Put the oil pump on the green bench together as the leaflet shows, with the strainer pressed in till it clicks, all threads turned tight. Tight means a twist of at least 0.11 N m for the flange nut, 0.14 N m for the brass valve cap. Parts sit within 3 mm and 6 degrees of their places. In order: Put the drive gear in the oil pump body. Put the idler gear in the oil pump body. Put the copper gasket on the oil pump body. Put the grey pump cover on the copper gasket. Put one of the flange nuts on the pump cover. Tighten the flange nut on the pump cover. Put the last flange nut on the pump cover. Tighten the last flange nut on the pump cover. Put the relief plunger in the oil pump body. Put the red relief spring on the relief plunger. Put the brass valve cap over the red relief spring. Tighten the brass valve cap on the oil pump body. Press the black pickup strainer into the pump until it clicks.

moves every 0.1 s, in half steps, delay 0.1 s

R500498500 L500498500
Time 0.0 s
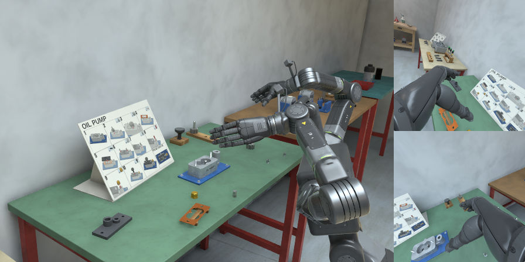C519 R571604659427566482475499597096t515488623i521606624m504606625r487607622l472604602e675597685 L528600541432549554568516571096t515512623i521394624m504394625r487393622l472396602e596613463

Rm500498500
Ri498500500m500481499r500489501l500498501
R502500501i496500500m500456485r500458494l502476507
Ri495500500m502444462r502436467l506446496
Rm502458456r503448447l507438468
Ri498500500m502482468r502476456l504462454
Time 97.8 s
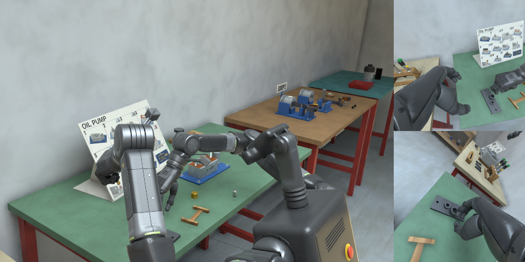C519 R484662529500600500433500426012t517540620i523566624m506567623r490540561l479540556e558630592 L461612477523587545589500455070t515496625i524411626m506411626r490460566l478461560e494626392

R528470581500538500500t498489505i501501502m500502503r500500505l500499504
R528472584500540500500t498490505i501501502m500500503l500499505e562478534
R530474583500538500500t499493504i501500501e562480530
R530476583501538498500t500501501i500495500m500496500e559482525
R528482584501538498500t500504500i500495500m500495500e555488522
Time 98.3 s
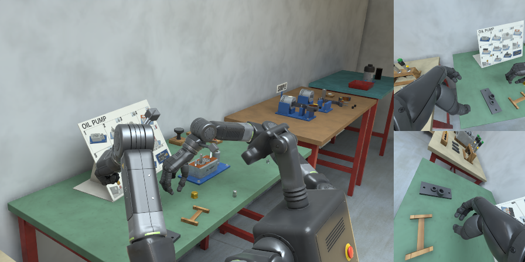C519 R491656551500600499411499454015t515533624i524564625m506564625r490540566l478539559e576624603 L461612476523587545589500455070t515496625i524411626m506411626r490460566l478461560e494626392

R528482584502538501500t500504500i500496500m500495500e557490521
R530482585500538500500t500504500i500495500m500495500e556490518
R530480585500538500500t500503500i500495500m500495500e551492514
R530480585501540498500t500504500i500495500m500495500e546492511
R530482583501540498500t500504500i500495500m500495500e541492507
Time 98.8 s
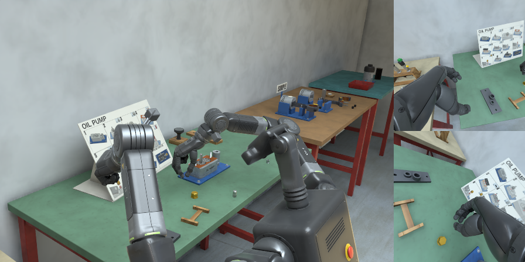C519 R498651573500600499401500487002t515539624i524556625m506556625r490540566l478539559e591621608 L461612477523587545589500455070t515496625i524411626m506411626r490460566l478461560e494626392

R530482585500540500500t500504500i500495500m500495500e541494507
R529484587502538501500t500506498i499496499m500497499e540496506
R531484591502538501500t501514495i498492497m499493497r500500497l501500498
R531488594500538500500t501515494i498492497m499493496
R532492596501538498500t501505499i499497499m500497499r500500497l501501497
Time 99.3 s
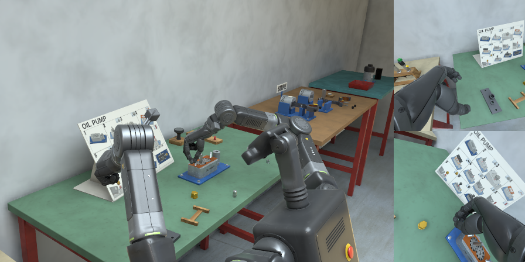C519 R505648596500600500403500522000t515544624i524551625m506551625r490540564l479539558e602620610 L461612477523587545589500455070t515496625i524411626m506411626r490460566l478461560e494626392

R534494600501538498500t501502499i499499499m500499499r500500497l501500497e529502504
R534496598502536501500r500500497l500500498
R534498593502534501500r500501498l500500498
R528502579500528500500l500501499
R519506556500520500500
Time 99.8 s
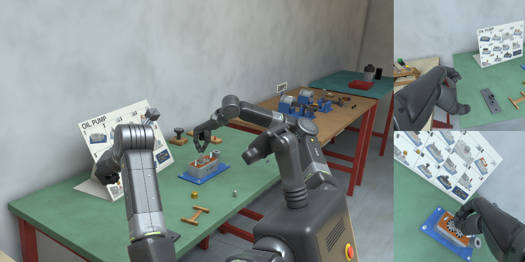C519 R513647621500600500415500552000t515543624i523552625m506551625r490540560l479540555e610622612 L461612477523587545589500455070t515496625i524411626m506411626r490460566l478461560e494626392

R512506531501512498500
R506502512
hold
R501498498
hold
hold
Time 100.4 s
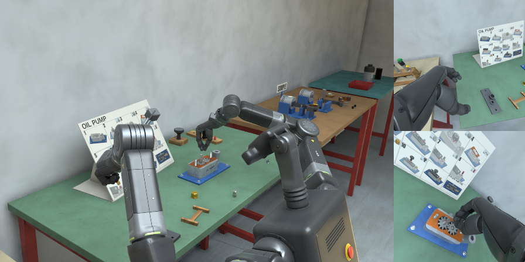C519 R515648627500600500419500559000t515543624i523552625m506551625r490541560l479540554e611623612 L461612477523587545589500455070t515496625i524411626m506411626r490460566l478461560e494626392

hold
R501498498
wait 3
R499496487495494504500t500499500i500501500m501502500r499500501l500500501
R496496475488488506500t500484502i502515502m501516502r500500502l500500502
R491496461481482509500t500467502i503530502m501531502l500499504e500506503
R486494454476478510500t500464500i501533500m500533500r500500502l500499504
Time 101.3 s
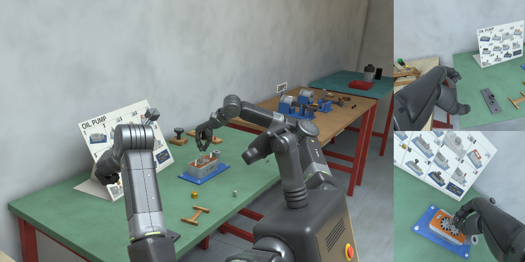C519 R514648624498600496417501555000t515540624i524555625m507555625r490541561l479540555e611624613 L461612477523587545589500455070t515496625i524411626m506411626r490460566l478461560e494626392

R484492447475474511500i498524499m499523499r500500502l500499503
R485494445476472510500i498511498
R483496441476470510500r500500502
R481496440477470508500r500500502
R480498434477470508500e476510503
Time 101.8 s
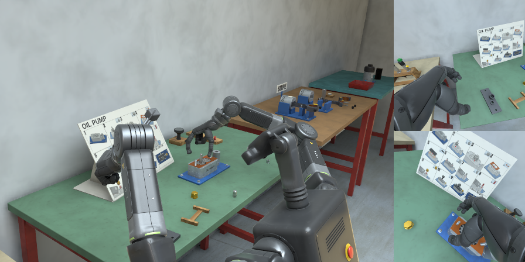C519 R509647610494596474406503534069t515505624i524589625m506589626r490541564l478539559e610628614 L461612477523587545589500455070t515496625i524411626m506411626r490460566l478461560e494626392

R478498431478468507500
R478500428481468506500
R476504427485466504500
R475506421488464503500
R475506418490462503500
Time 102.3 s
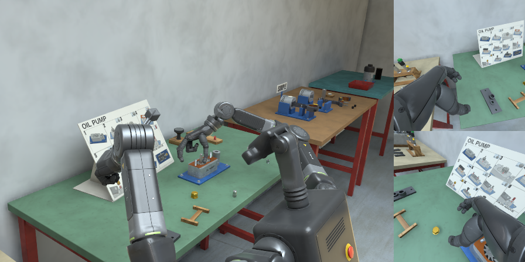C519 R503647591499590457400501505070t515504624i524589625m506589626r490541566l478539560e602631614 L461612477523587545589500455070t515496625i524411626m506411626r490460566l478461560e494626392

R473506417496462502500e436504486
R472508416499462502500e432502481
R473510414500464500500e430502477
R474510415500464500500e428504473
R473508414500462503500e424506468
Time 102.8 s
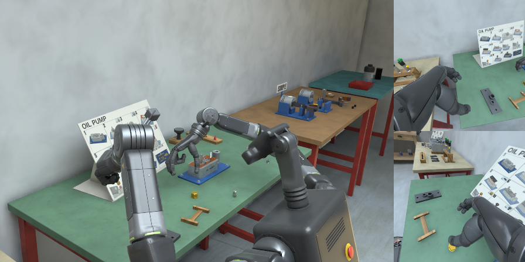C519 R496650569514588455404500471070t515504624i524589625m506589626r490541566l478539560e585633611 L461612476523587545589500455070t515496625i524411626m506411626r490460566l478461560e494626392

R474510413502462504500e425506464
R475514411505464506500e430502460
R475512411509464509500e432498454
R477514415511466513500
R479518416514468515500
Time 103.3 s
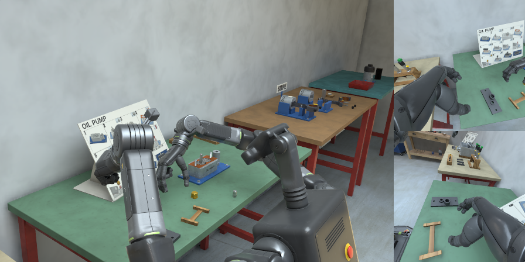C519 R489653547524591465419499441070t515504624i524589625m506589626r490541566l478539560e567633601 L461612477523587545589500455070t515496625i524411626m506411626r490460566l478461560e494626392

R480518422514472518500
R481518420518474520500e456490454
R483518424518476523500e463486456
R485518428520476524500
R487518439518480523500
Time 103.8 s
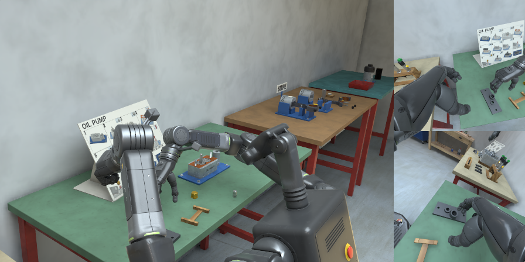C519 R483659526516598485438498422070t515504624i524589625m506589626r490541566l478539560e555632589 L461612477523587545589500455070t515496625i524411626m506411626r490460566l478461560e494626392

R489514446515482520500
R493510458513486516500
R496508470509490511500
R499504484505496506500
hold
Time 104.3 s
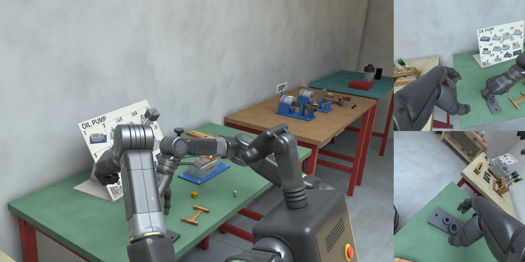C519 R479663514501600499451500413070t515504624i524589625m506589626r490541566l478539560e549630582 L461612476523587545589500455070t515496625i524411626m506411626r490460566l478461560e494626392

R503496500499500502500
hold
R503500502
R503514502
R504528501
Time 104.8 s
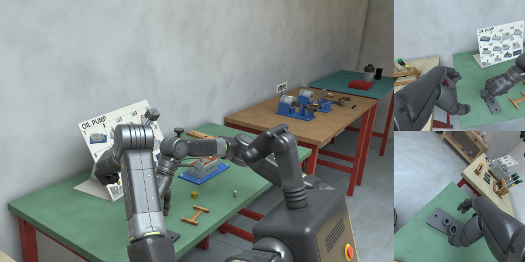C519 R479663513500600500451500413070t515504624i524589625m506589626r490541566l478539560e549630582 L461612477523587545589500455070t515496625i524411626m506411626r490460566l478461560e494626392

R504534501e501510506
R503534502e499510504
R504528501
R503526500
R502514501
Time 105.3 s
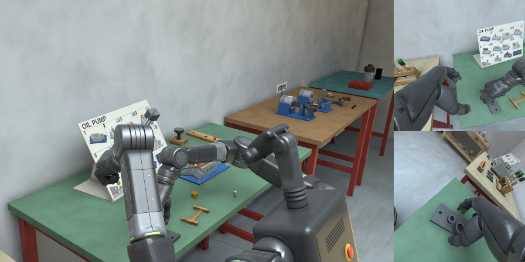C519 R479672513500600500451500413070t515504624i524589625m506589626r490541566l478539560e549634584 L461612476523587545589500455070t515496625i524411626m506411626r490460566l478461560e494626392

hold
hold
hold
Rt500504500i500496500m500497499
Rt500507500i500494500m500495499
Ri500494500m500495500
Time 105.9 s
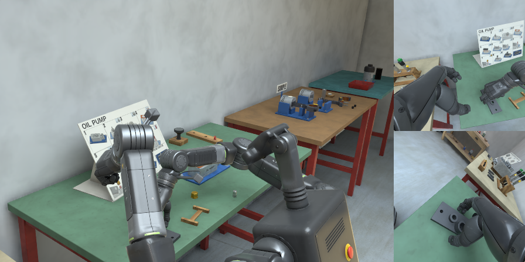C519 R479674514500600500451500413066t515506624i524587625m506588625r490541566l478539560e549635584 L461612477523587545589500455070t515496625i524411626m506411626r490460566l478461560e494626392

Rt500506500i500494500m500495500
Rt500505500i500495500m500495500
Rt500505500i500499500m500495500
Rt500504500m501500500
Ri500498500m500499500
Rt501511499i499493500m500495499r500500498l501500498
Rt501519497i499488499m500489498r500500497
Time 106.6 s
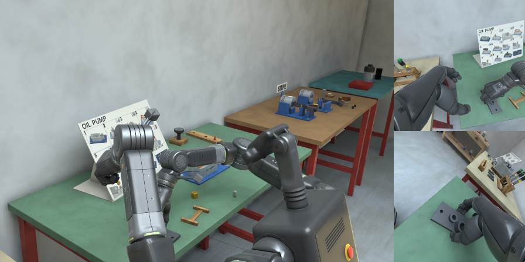C519 R479674513500600500451500413053t515514624i524582625m506583625r490541566l478539559e549635584 L461612477523587545589500455070t515496625i524411626m506411626r490460566l478461560e494626392

Rt501520497i499488499m500489498l501500497
Rt501521497i499487499m500488498r500500497
Rr500500497l501500497
hold
Rt501521496r500500497l500500498
R506498502l500500498
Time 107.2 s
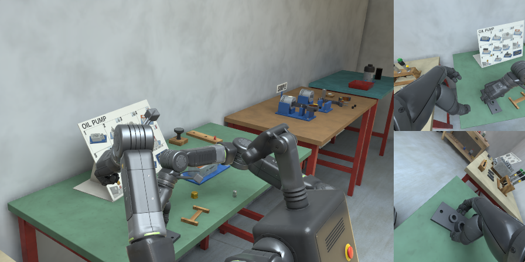C519 R479674513500600500451500413050t515515624i524581626m506581625r491541561l480539555e549635584 L461612476523587545589500455070t515496625i524411626m506411626r490460566l478461560e494626392

hold
Rt502521496r499501498l500501498
hold
hold
R506476509500504500500r500501499l500501499
R509458521500510500500
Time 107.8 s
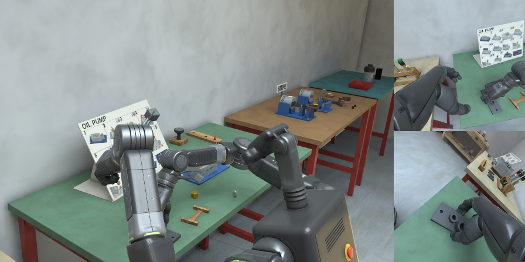C519 R479674514500600500451500413050t515515624i524581626m506581625r490541557l479540552e549635584 L461612477523587545589500455070t515496625i524411626m506411626r490460566l478461560e494626392

R515446545499520502500
R524448566499530502500i499488498r500501499l500501499
R528454581500538500500e562462547
R530460583500538500500e565464544
R528462581500538500500e563468540
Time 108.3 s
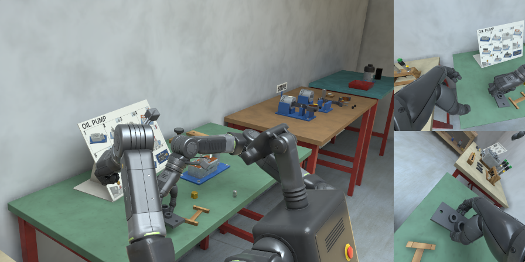C519 R483664527500600499434499425050t515515624i524580625m506580625r490542556l478542551e559628592 L461612477523587545589500455070t515496625i524411626m506411626r490460566l478461560e494626392

R528466581500538500500e562474534
R527468583500538500500e563480532
R528470584500538500500e559482527
R528474584501536498500e560486526
R530474583503536500500e558482519
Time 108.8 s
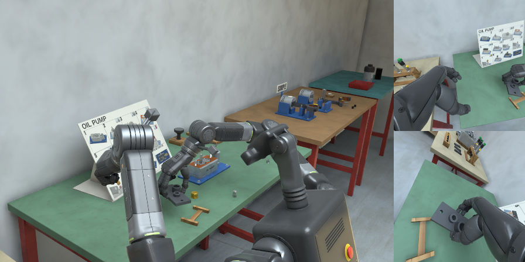C519 R490657548500600499412499452050t515515624i524580625m506580625r490543556l478542551e577622602 L461612477523587545589500455070t515496625i524411626m506411626r490460566l478461560e494626392

R530476583502538501500e556486518
R530478583500538500500e553490516
R528476584500538500500e550492513
R528480584501538498500e545494510
R528478584501538498500e543494509
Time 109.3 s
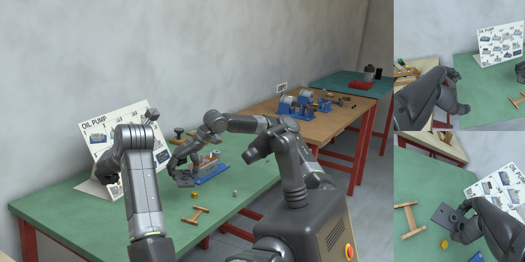C519 R497652570499600499401499484050t515515624i524580625m506580625r490543556l478542551e592618607 L461612477523587545589500455070t515496625i524411626m506411626r490460566l478461560e494626392

R530478583500538500500e540494506
R530478585502538501500e540496506
R531482588502538501500e535500506
R531482591500538500500e534500504
R531486594500536500500e528504505
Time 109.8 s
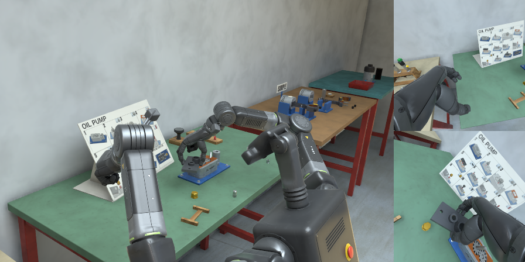C519 R504648592499600500402499518050t515515624i524580625m506580625r490543556l478542551e603618609 L461612477523587545589500455070t515496625i524411626m506411626r490460566l478461560e494626392

R532490596501536498500e527504504
R533492595501534498500e524506505
R533494592502534501500e519506504
R528496584502530501500e515506503
R522500562501522498500e508506503
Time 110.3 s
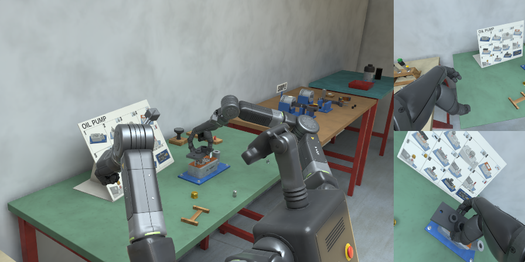C519 R512647617499600500413499549050t515515624i524580625m506580625r490543556l478542551e610619610 L461612477523587545589500455070t515496625i524411626m506411626r490460566l478461560e494626392

R514500542501514498500e503504502
R509500519e502502501
Re500502500
R501494498502500501500
hold
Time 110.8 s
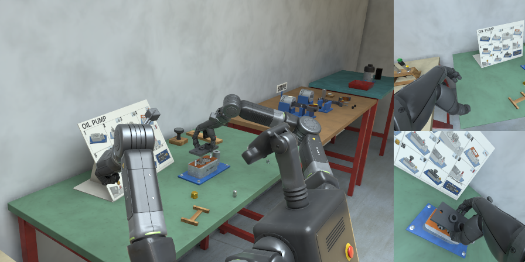C519 R515648628500600500419500558050t515515624i524580625m506580625r490543556l478542551e612620611 L461612477523587544589500455070t515496625i524411626m506411626r490460566l478461560e494626392

hold
hold
hold
R502494497
hold
R502494497
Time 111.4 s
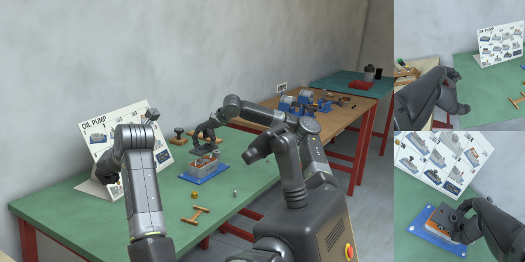C519 R515648627500600501419499558050t515515624i524580625m506580625r490543556l478542551e612620611 L461612477523587545589500455070t515496625i524411626m506411626r490460566l478461560e494626392

hold
hold
R501502498500500497500
R501508498
R501512498501500498500
R503510500
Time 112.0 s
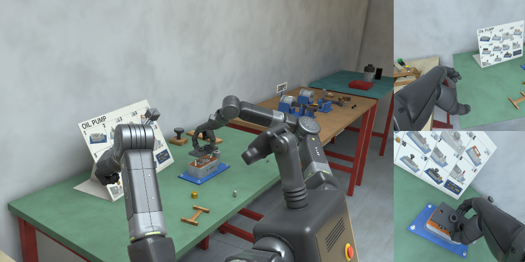C519 R515650627501600501419500558050t515515624i524580625m506580625r490543556l478542551e611620611 L461612477523587545589500455070t515496625i524411626m506411626r490460566l478461560e494626392

R503510500
R502510497
R501510498
R503510500
R503510500
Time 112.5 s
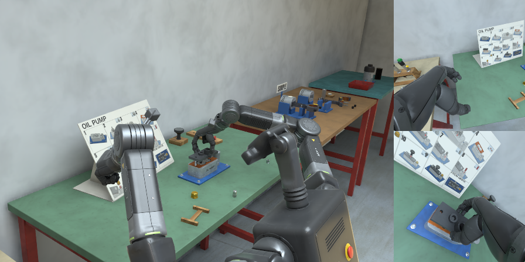C519 R515654627501600501419500558050t515515624i524580625m506580625r490543556l478542551e612622612 L461612477523587545589500455070t515496625i524411626m506411626r490460566l478461560e494626392

R502510497
R501510498
R503510500
R503510500
R501510498e500500500
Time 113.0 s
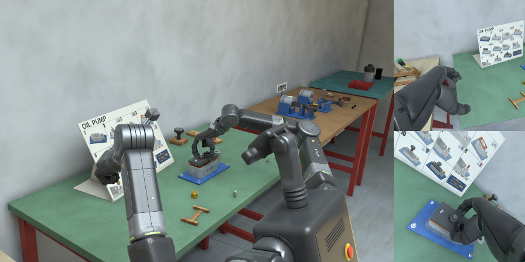C519 R515658627501600501419500558050t515515624i524580625m506580625r490543556l478542551e613624613 L461612477523587545589500455070t515496625i524411626m506411626r490460566l478461560e494626392

R501504498e497494498
hold
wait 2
R503498500t500511499i500494500m499494499
R503498500500498500500t499500500i500499500m500499500
Rt500499500i500501500m500501500
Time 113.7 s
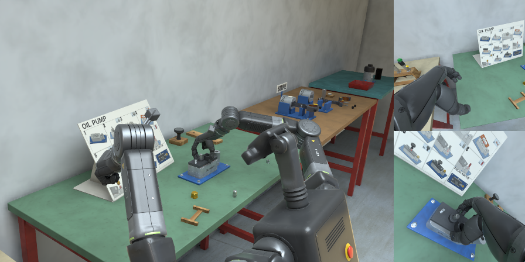C519 R515660627501600501419500558051t515514624i524581626m506581625r490543556l478542551e613624613 L461612477523587545589500455070t515496625i524411626m506411626r490460566l478461560e494626392

R503494500500502500500t500499500i500502500m500502500
R503478500500502500500t500499500i500502500m500502500
R501460498t500498500i500503500m500503500
R501452498t500494500i500504500m500504500r500500503l500499503
R503454500t500495500r500499504
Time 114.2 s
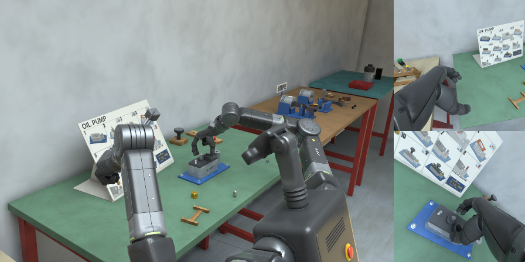C519 R515655627501600501419500558057t515511625i524584626m506584626r490543556l478542551e613623612 L461612477523587545589500455070t515496625i524411626m506411626r490460566l478461560e494626392

R503470500t500497500r500498507l501498506
Rl500499503
Rr500500504l500500503
R503498500r500500502l500500502
Rr500500502 B500500499
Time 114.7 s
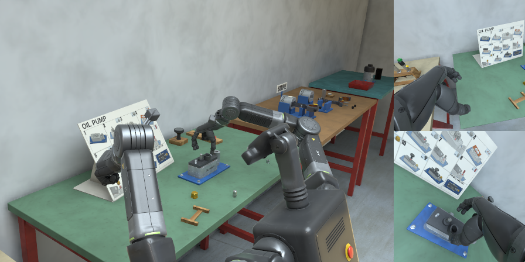C519 R515650627501600501419500558064t515507625i524586626m506586626r490541564l478540557e611621611 L461612477523587545589500455070t515496625i524411626m506411626r490460566l478461560e494626392

B503498491
Rr500500502l501500501 B508495476
B514491459
B519488445
Rl500499501 B522486436
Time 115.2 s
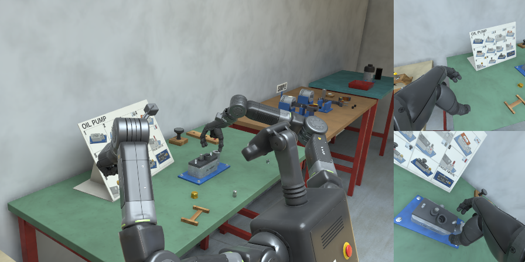C519 R526650638501600501424500565064t515507625i524586626m506586626r490541566l479540559e619621614 L460612493526587543585500448070t515496625i524411626m506411626r490460566l478461560e487626403

B523485430
B522485432
B521486437
B518488446
B513492460
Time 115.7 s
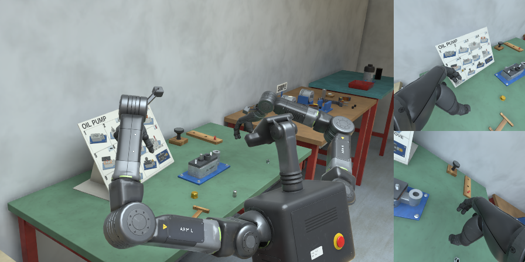C519 R564650665501600501442500581064t515507625i524586626m506586626r490541566l479539559e647621619 L464612540536587535570500429070t515496625i524411626m506411626r490460566l478461560e469626445

B508496477
hold
hold
hold
hold
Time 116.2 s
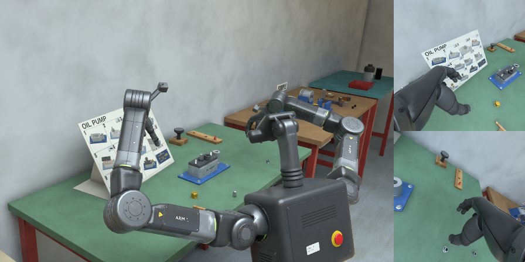C519 R573649670501600501447500585064t515507625i524586626m506586626r490541566l479539559e657621619 L467612551538587533566500425070t515496625i524411626m506411626r490460566l478461560e465626460

hold
hold
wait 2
R501498498i499501500
Rt500496500i498505500m499491498
Rt500489500i495512500m499473484
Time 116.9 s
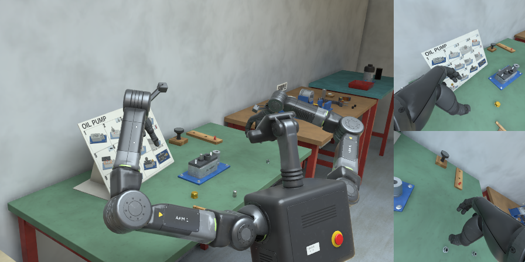C519 R573650670501600501447500585064t515507625i524586626m506586626r490541566l479539559e657621619 L467612551538587533566500425070t515496625i524411626m506411626r490460566l478461560e465626460

Rt500484499i494516499m500460462
Rt500485498i493514498m501469455
Rm501485466
hold
Rt500498500
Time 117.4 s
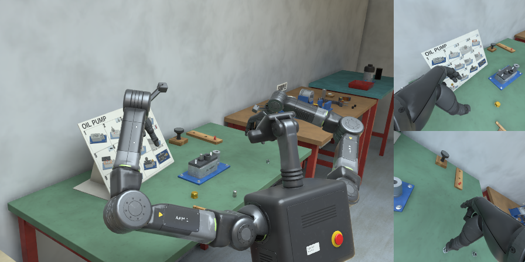C519 R573650670501600500447500585070t515490623i516605624m506544579r490541566l479539559e657621619 L467612551538587533566500425070t515496625i524411626m506411626r490460566l478461560e465626460

hold
R506498499500502500500t500509502i500497501
R513498502498506503500t500516502i500492502
R524498507497514508500t500515501i500488501
R537500514496522512500t500511500i500489500 L503498500
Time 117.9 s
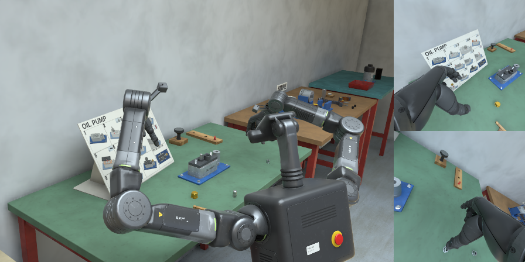C519 R574650670501600500448500586061t515496625i515601625m506543575r490541566l479539559e657621619 L467612551538587533566500425070t515496625i524411626m506411626r490460566l478461560e465626460

R544502517496528512500t500509500
R550504519495532511500t500512499i500493499
R550506519496534509500t500512500i500489500
R552510520497534508500t500510500i500487500
R553514518498534506500t500509500i500487500e524506490
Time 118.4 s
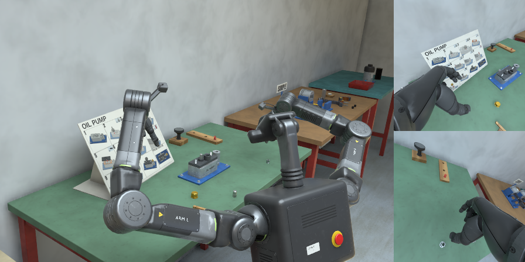C519 R584651675490599497471500596035t515514624i515585625m506543575r490541566l479539559e665625617 L467612551538587533566500425070t515496625i524411626m506411626r490460566l478461560e465626460

R553516518499536504500t500508500i500488500
R552518520500536500500t500500499i500497500
R554524521500536497500t501508498i501491498m500500498r500500498l500500499
R554526521499534494500t500502500i500496500m500501500r500499500l501500500
R555530519499534492500
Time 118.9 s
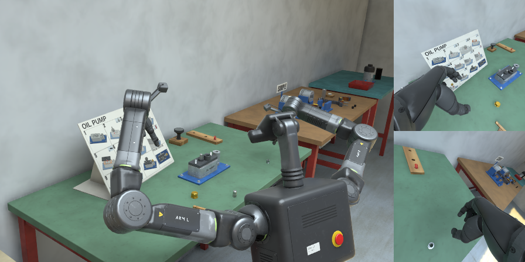C519 R598656680487599500503500600019t515523624i515571625m506543574r490541566l479539559e670627615 L467612551538587533566500425070t515496625i524411626m506411626r490460566l478461560e465626460

R555532519500534490500i500501501l500500501e500518507
R548532519498528489500t501510498i501491498m500500498r500501498l500501499
R542532517497524488500t500501500i500499500m500499500r500501500l500501500
R532524513498518489500t500506499i500493499m500500499r500500499l500500499
R521516508499512492500t499496501i499504501m500500501r500500501l500499501
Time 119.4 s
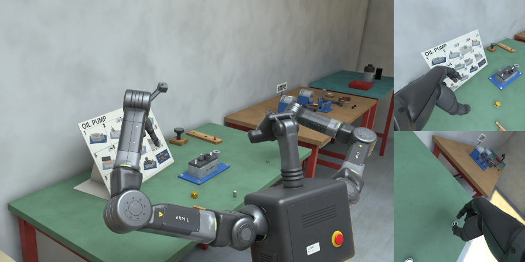C519 R611665686496600501530501595007t516531623i516563624m506543573r490541565l479540559e670631617 L467612551538587533566500425070t515496625i524411626m506411626r490460566l478461560e465626460

R512506504
R506500499500502497500m500500501l500500501
hold
Rt500499500
R500500500
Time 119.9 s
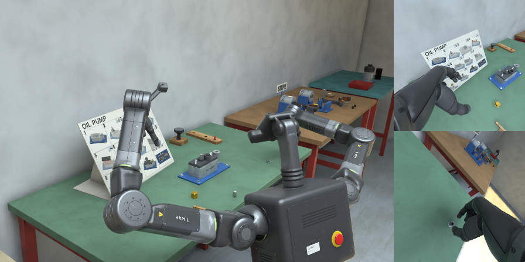C519 R614668687500600500536500593013t515527624i515567625m506543574r490541566l479539560e670631617 L467612551538587533566500425070t515496625i524411626m506411626r490460566l478461560e465626460

R498512499
R498526499500498500500
R500530497
R501524498
R501512498
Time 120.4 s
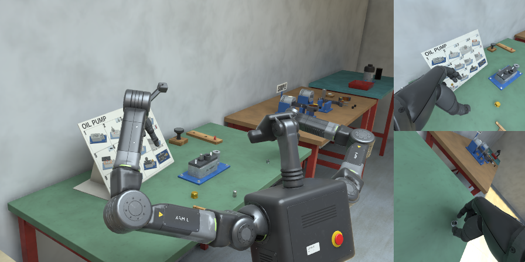C519 R614672687500600500535500594013t515527624i515567625m506543574r490541566l478539560e670633618 L467612551538587533566500425070t515496625i524411626m506411626r490460566l478461560e465626460

hold
hold
Rt500503500i500497500
Rt500505500i500495500
hold
Rt500504500i500495500
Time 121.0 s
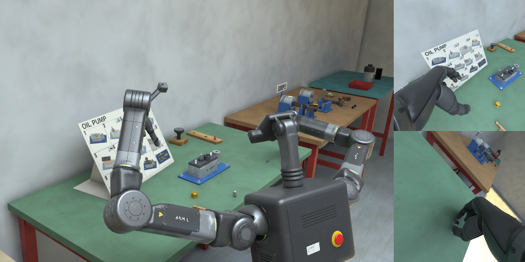C519 R614674687500600500535500594010t515529624i515565626m506543574r490541566l478539560e670633618 L467612551538587533566500425070t515496625i524411626m506411626r490460566l478461560e465626460

Rt500503500i500495500
Rt500504500i500495500
Rt500504500i501494500
Rt500502500
Rt500504499i501494498r500500499l500500499
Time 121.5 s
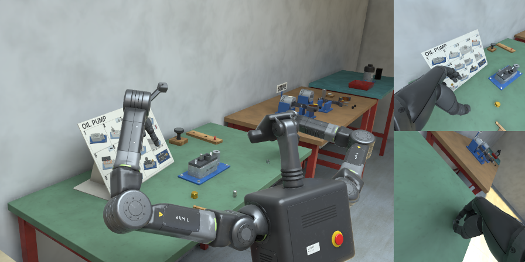C519 R614674687500600500535500594003t515534624i516559626m506543574r490541566l478539560e670633618 L467612551538587533566500425070t515496625i524411626m506411626r490460566l478461560e465626460

Rt501509497i502490496m500500497r500500497l501500497
Rt501513496i502487495
Rm500500497r500500497l501501497
R500494497t502513496i502487496m500500497r500500497l501500497
R495478497500496500500m500500497
